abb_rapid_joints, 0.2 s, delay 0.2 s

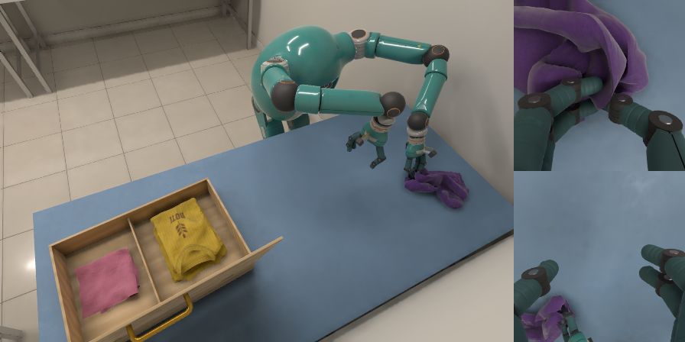R joints 139 64 -92 86 -64 95 47, 543 -176 241, 0 0 -100, -100 -6 0, 79, tips 0 -49 145, 12 47 147, -12 47 147. L joints 122 55 -103 95 -108 54 -19, 651 122 39, 49 -5 -87, -9 -100 0, 0, tips 0 5 143, 12 -6 145, -12 -7 145. Torso joints 385. Base. Camera 840 -869 1030, -45 36 -82, 55 83 5
T_ROB_R: MoveAbsJ [139.3,64.2,-92.4,85.7,-64.2,94.7,46.6], vmax, fine, tool0;
T_ROB_R: g_MoveTo 78.7;
T_ROB_R: Set_thumb [0.0,-48.5,145.2];
T_ROB_R: Set_index [11.5,47.2,146.5];
T_ROB_R: Set_middle [-11.5,47.2,146.9];
T_ROB_L: MoveAbsJ [122.3,55.3,-103.2,94.8,-107.8,53.6,-18.6], vmax, fine, tool0;
T_ROB_L: g_MoveTo 0.0;
T_ROB_L: Set_thumb [0.0,5.0,142.6];
T_ROB_L: Set_index [11.5,-5.5,144.7];
T_ROB_L: Set_middle [-11.5,-6.6,144.6];
Set_torso [384.8];
Set_base [0.0,0.0,0.0];

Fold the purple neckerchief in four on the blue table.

T_ROB_R: MoveAbsJ [138.6,66.2,-91.6,86.2,-63.2,93.8,46.0], vmax, fine, tool0;
T_ROB_R: g_MoveTo 82.0;
T_ROB_R: Set_thumb [0.0,-50.1,145.2];
T_ROB_R: Set_index [11.5,49.7,146.5];
T_ROB_R: Set_middle [-11.5,49.7,146.9];
T_ROB_L: MoveAbsJ [124.2,56.1,-102.1,95.1,-106.0,55.3,-20.0], vmax, fine, tool0;
T_ROB_L: Set_thumb [0.0,-16.4,128.7];
T_ROB_L: Set_index [11.5,12.4,134.7];
T_ROB_L: Set_middle [-11.5,12.4,134.6];
Set_base [0.0,-0.1,0.0];
